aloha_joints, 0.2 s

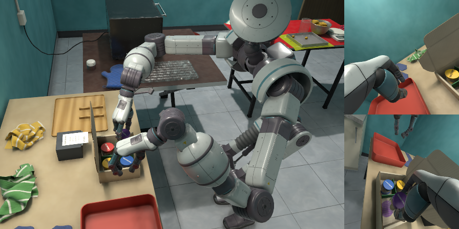R joints 111 31 -80 103 69 -61 17, 744 74 132, 3 -2 -100, 58 82 0, 35, tips 22 20 153, 21 95 154, 9 56 79. L joints 70 44 -6 114 42 -94 20, 761 392 246, 17 1 -99, -99 0 -17, 22, tips 22 -37 153, 30 -79 154, 6 -80 155. Torso joints 362. Base. Camera 803 1108 1047, -21 -76 -62, -97 22 5
[1.218, 0.774, -0.103, 1.983, 0.730, -1.647, 0.354, 0.18, 0.022, -0.037, 0.153, 0.030, -0.079, 0.154, 0.006, -0.080, 0.155, 1.945, 0.546, -1.396, 1.794, 1.211, -1.066, 0.304, 0.29, 0.022, 0.020, 0.153, 0.021, 0.095, 0.154, 0.009, 0.056, 0.079, 0.362, 0.000, 0.000, 0.000]

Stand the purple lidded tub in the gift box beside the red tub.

[1.217, 0.773, -0.103, 1.984, 0.729, -1.646, 0.354, 0.18, 0.022, -0.038, 0.153, 0.030, -0.078, 0.155, 0.006, -0.080, 0.155, 1.921, 0.544, -1.418, 1.789, 1.180, -1.037, 0.309, 0.16, 0.021, 0.029, 0.152, 0.022, 0.086, 0.154, 0.009, 0.056, 0.079, 0.363, 0.000, 0.000, 0.000]
